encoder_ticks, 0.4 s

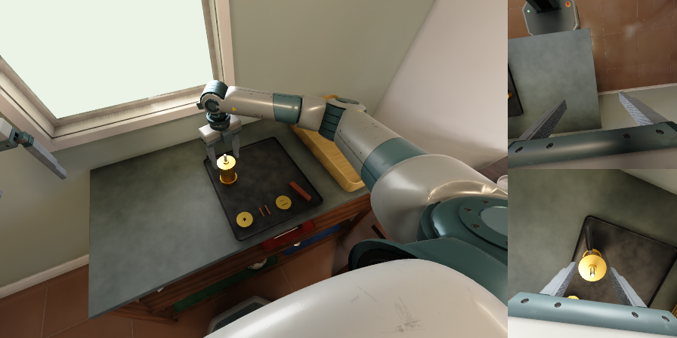R joints 65 31 -72 92 -112 96 47, 635 -166 130, 0 0 -100, 18 -98 0, 80. L joints 122 -18 139 94 56 56 128, 640 335 288, 0 0 -100, 0 100 0, 128. Torso joints 771. Base. Head -26 52. Camera 125 -34 730, 56 -27 -79, -44 -90 0
2785,2395,1234,3097,777,3136,2578,80,3434,1840,3625,3118,2686,2682,3508,128,771,0,0,2048,1754,2634

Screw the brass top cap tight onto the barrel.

2784,2395,1234,3097,777,3136,2578,44,3434,1840,3625,3118,2686,2681,3508,128,771,0,0,2048,1755,2634
